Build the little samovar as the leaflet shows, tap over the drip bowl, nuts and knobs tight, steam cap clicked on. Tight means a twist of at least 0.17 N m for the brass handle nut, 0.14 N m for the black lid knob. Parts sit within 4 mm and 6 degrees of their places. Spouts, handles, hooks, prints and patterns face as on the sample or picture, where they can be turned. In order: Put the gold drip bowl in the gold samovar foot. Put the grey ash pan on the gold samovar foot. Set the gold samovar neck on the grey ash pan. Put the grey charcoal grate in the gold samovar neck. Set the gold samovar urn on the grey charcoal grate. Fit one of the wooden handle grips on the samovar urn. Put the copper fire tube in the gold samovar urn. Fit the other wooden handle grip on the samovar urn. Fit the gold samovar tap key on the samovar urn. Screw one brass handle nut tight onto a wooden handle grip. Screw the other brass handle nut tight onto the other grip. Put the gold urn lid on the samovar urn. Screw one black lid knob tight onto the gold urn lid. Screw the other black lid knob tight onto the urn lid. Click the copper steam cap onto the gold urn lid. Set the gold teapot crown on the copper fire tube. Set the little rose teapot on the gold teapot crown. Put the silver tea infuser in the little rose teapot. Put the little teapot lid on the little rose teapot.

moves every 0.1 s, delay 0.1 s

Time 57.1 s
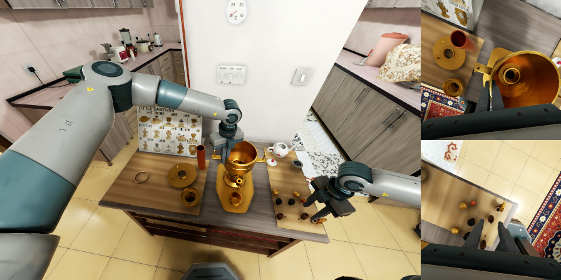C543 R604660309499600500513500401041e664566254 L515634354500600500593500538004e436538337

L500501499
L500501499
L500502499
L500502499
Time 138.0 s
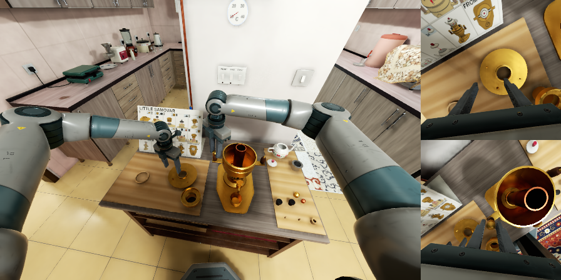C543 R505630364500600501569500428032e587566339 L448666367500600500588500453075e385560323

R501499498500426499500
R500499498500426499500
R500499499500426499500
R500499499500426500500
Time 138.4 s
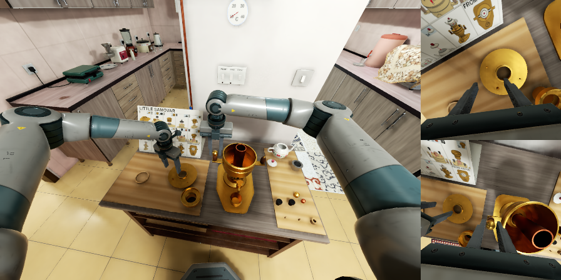C543 R505630364500600500600500501032e587564339 L448666367500600500588500453075e385560323

R501499499500427500500
R501499499500430500500
R501499499500449500500
hold
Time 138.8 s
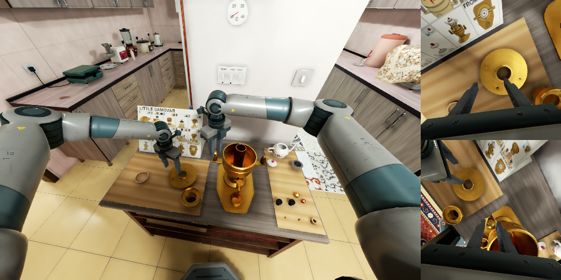C543 R505630364500600500569500572032e587563339 L448666367500600500588500453075e385560323

R500499499500488500500
R500499499500496500468
hold
hold
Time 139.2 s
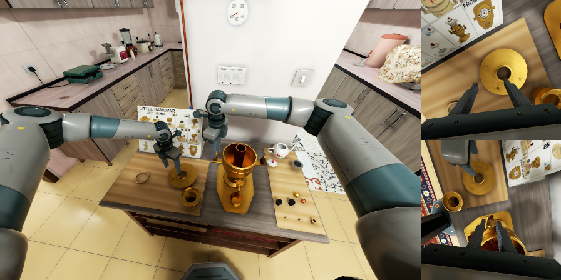C543 R505630364500600500548500588024e587563339 L448666367500600500588500453075e385560323

hold
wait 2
R501499499500522500500e497498501
R501499499500544500500
R501499499500562500500
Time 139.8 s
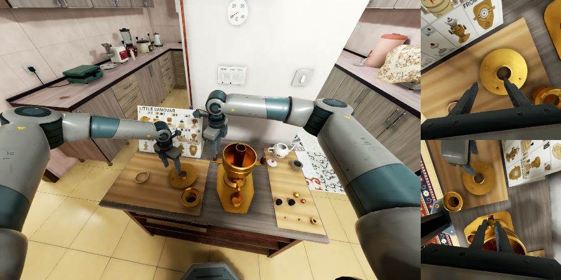C543 R505630364500600500552500586023e587563339 L448666367500600500588500453075e385560323

R501499499500569500500
R501499499500571500500
R501499499500571500500
R501499499500571500500
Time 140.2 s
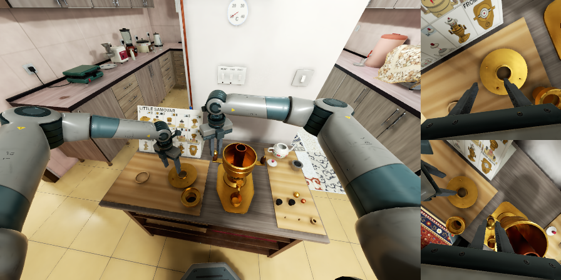C543 R505630364500600500595500532023e587563339 L448666367500600500588500453075e385560323

R501499499500572500500
R501499499500572500500
R501499499500572500500
R501499499500572500500
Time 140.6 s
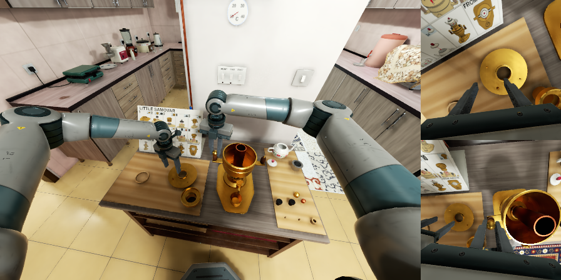C543 R505630364500600500589500455023e587564339 L448666367500600500588500453075e385560323

R501499499500570500500
R501499499500559500500
R501499499500547500500
R501499499500537500500
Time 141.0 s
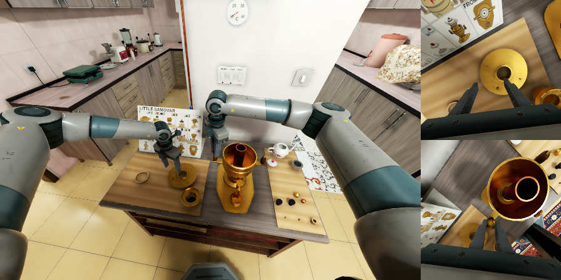C543 R505630364500600500534500406023e587566339 L448666367500600500588500453075e385560323

R501499499500532500500
R501499499500531500500
R501499499500529500500
R501499499500521500500
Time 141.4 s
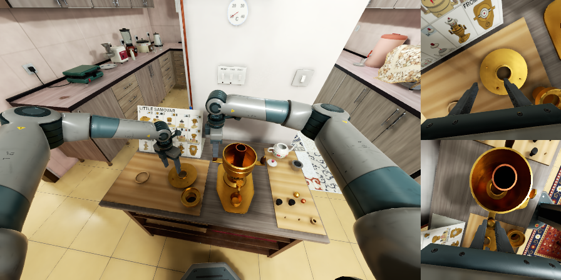C543 R505630364500600500495500400023e587567339 L448666367500600500588500453075e385560323

hold
hold
hold
hold
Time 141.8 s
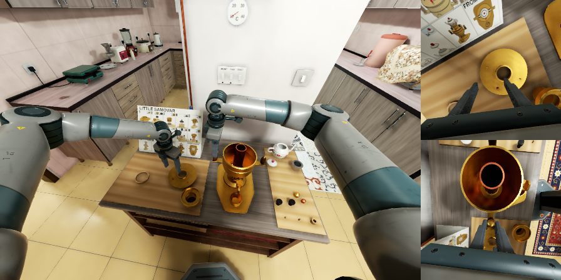C543 R505630364500600500478500402023e587567339 L448666367500600500588500453075e385560323

hold
R501499498500501500513
hold
hold
hold
